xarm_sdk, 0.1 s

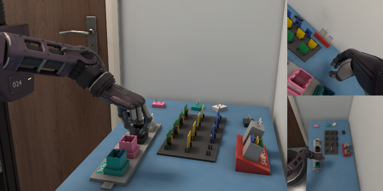R 552 -174 102, 20 -1 -98, 98 0 20, 14, tips 13 26 104, 20 52 105, 5 52 105, -9 34 54, -18 34 48. Base. Camera 772 -839 400, -28 91 -29, 96 29 -2
arm.set_servo_cartesian([552.4, -174.2, 101.8, 168.6, 0.3, 89.9])
arm.set_gripper_position(144)
arm.move_thumb(12.6, 26.2, 104.1)
arm.move_index(20.2, 52.5, 105.3)
arm.move_middle(5.4, 52.3, 104.8)
arm.move_ring(-8.6, 34.0, 53.8)
arm.move_little(-18.5, 33.5, 48.0)
base.move(0.0, 0.0, 0.0)

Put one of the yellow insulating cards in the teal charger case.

arm.set_servo_cartesian([588.7, -134.0, 105.1, 169.8, 0.0, 89.4])
arm.set_gripper_position(147)
arm.move_thumb(12.7, 25.9, 104.2)
arm.move_index(20.2, 52.7, 104.7)
arm.move_middle(5.3, 52.5, 104.8)
arm.move_ring(-8.6, 34.1, 55.3)
arm.move_little(-17.6, 33.6, 48.3)
base.move(0.1, 0.0, 0.0)
